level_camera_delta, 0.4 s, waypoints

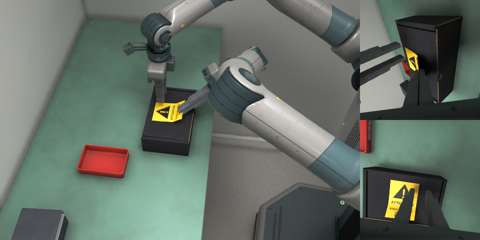R -60 924 831, 1 100 1, 14 -1 99, 27. L 7 936 781, -80 53 -27, 57 82 -8, 0. Base. Camera 1029, 0 79 62, 100 0 0

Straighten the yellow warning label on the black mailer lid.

R501523456499500500500 L501502500500500500499 B500500500
